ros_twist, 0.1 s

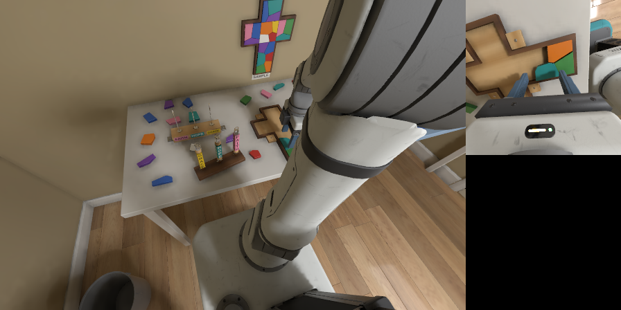R 327 -182 43, 0 -1 -100, -98 19 -1, 64. Camera -9 129 527, 54 -18 -82, -31 -95 0

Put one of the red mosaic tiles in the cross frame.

twist: {linear: {x: 0.175, y: -0.130, z: 0.025}, angular: {x: -0.09, y: 0.02, z: 1.10}}
gripper: {position: 0.051}
